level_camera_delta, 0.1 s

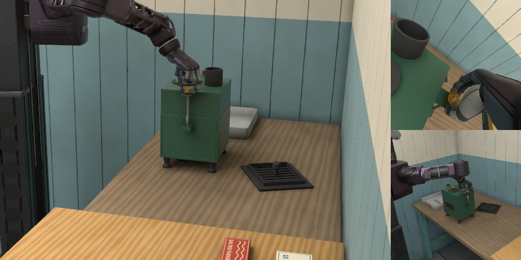R -12 415 1710, 0 100 0, 93 0 -36, 23, tips 13 22 104, 20 57 105, 5 57 105, -8 33 50, -18 33 44. Base. Camera 683, 1 30 95, 100 -3 0

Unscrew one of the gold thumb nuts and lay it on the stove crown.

R501499500500488500485t502522493i499491498m500490496r500501499l500500499 B500500500
